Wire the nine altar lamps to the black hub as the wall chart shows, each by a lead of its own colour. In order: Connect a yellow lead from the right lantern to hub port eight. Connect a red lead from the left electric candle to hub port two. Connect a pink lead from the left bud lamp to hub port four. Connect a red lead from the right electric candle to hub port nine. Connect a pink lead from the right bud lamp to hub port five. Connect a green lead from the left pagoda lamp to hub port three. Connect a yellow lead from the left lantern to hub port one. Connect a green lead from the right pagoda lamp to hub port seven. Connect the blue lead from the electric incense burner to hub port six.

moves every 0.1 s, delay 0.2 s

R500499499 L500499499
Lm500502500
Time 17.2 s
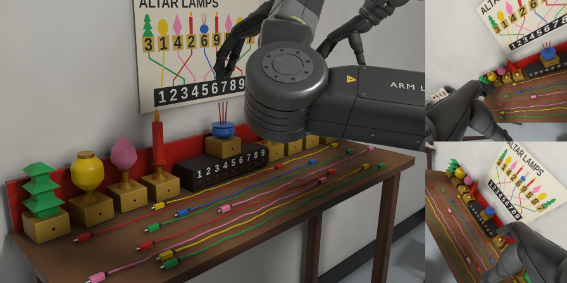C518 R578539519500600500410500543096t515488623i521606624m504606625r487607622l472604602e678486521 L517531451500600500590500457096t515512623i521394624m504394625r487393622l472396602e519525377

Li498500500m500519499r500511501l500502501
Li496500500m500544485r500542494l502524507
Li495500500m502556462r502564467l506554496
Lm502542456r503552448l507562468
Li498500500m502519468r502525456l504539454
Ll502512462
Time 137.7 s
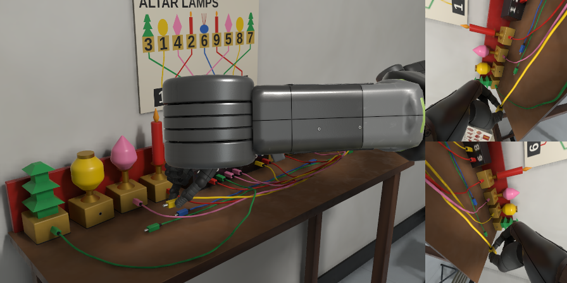C518 R613578544547577543432500574000t516535624i517557625m507544566r490540559l479539554e679530536 L483578428448576461561501420000t515464624i516442626m506456566r490460559l479460553e498526352

R435496453500475499500t503522491i504478490m500501498r500501498l500501499e433493508 L492496504492521500500t502478491i504522490m500499498r499499499l500499499
R430500454500473500500t502515495i502484494m500501498l500501499e433495503 L487502507492523500500t502480492i501519491
R431501456500473500500t503517494i501482492r499501499e435496497 L487500508492524500500t506479492i497521490m500499499r500498499
R432500457500472500500t503520492i502479491r499502499l500501499e442498494 L487500508492525500500t509479492
R432501459500471501500t504522491i501477489e448499491 L487500509492525500500i504521491
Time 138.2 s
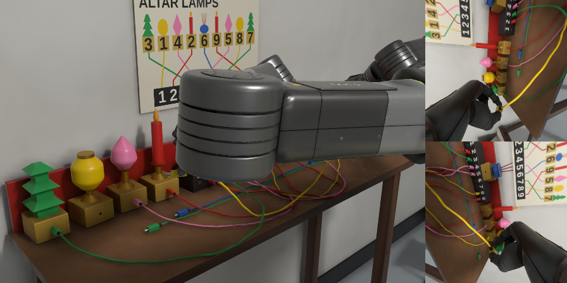C518 R587569525530577557411500546000t515536624i518557626m507545563r490541556l478541551e650525538 L482570428438572470534491406000t511463623i516443625m506455563r490459556l478459551e502527343

R432500460500471501500e453500489 L486500510492525500500
R430502462499470501500t507521491e458499487 L485501511491526500500
R430501464499470501500 L483500512491526501500
R429502467499469501500 L481501514491527501500
R428502469500469501500 L480502517491527500500
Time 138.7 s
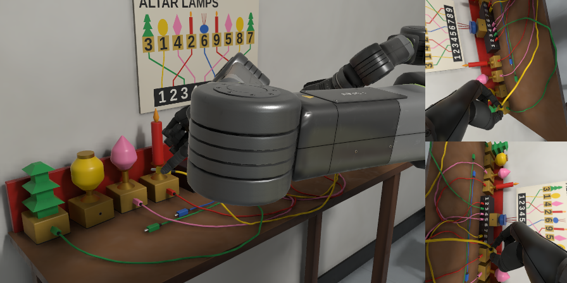C518 R553570506502577564400501502000t514536623i518557625m507545562r490543556l478542551e627524533 L475570434429569488494477403000t516463624i518442625m506455563r490457556l478458551e504528339

R426502476500468501500e471505486 L475502521491528500500
R427506484500468501500 L471505526491528500500
R434520500499471501500 L466520533492525501500
R445537513499476502500t507522491 L464537538493520501500
R459548522499484502500 L467549536495514501500
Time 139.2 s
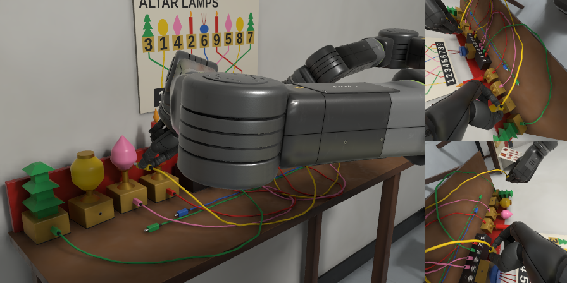C518 R517572493471577557412502453000t515536623i518557625m507545562r490543556l478542551e613528526 L463573444428569510454464419000t516463624i518442625m506455563r490457556l478458551e500526349

R469551521500489502500 L472551531497510501500e486510544
R479545518500493501500 L478546523498506501500e490511538
R485538515500495501500 L483539518499504501500
R490528514500497501500 L488529514
R493522510500498501500 L492521511500502500500
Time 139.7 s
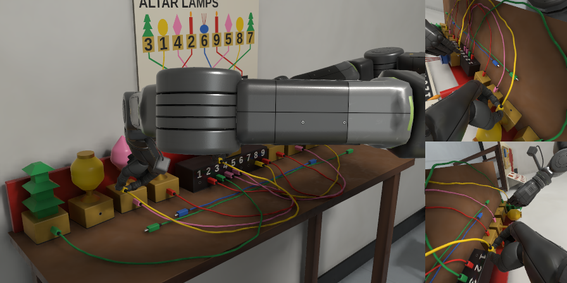C518 R499594501459577549424501435000t517536624i518557625m507545562r490543556l478542551e607540522 L448595460430570518440458432000t516463624i518442625m506455563r490457556l478458551e494529369

R496511506t503519493i501481492 L495511507
Rt503512496i500488495 Lt504485495i501516494
Rt502510497i500491497 Lt504492498i500509497r499499499
R502499500t501510497 Lt503491497
Rt500510497
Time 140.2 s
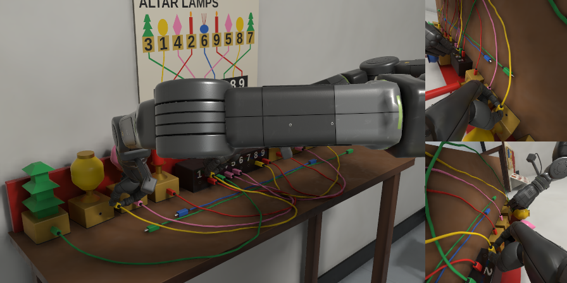C518 R496601504457577548426500433001t519535624i516557625m507545562r490543556l478542551e606544521 L444603464431570520439458433000t516464624i517442625m506455563r490457556l478458551e493533374

Lt500490497
hold
hold
hold
hold
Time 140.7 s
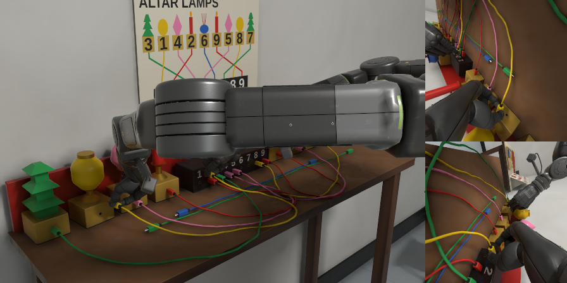C518 R496601505457577548426500433001t518535624i516557626m507545562r490543556l478542551e606544521 L444603464431570520439458433001t518464624i516442625m506455563r490457555l478458551e493533374

R502498500t499510497e498496499 L502498500
L503498500
R502498500
Lt499491497
hold
hold
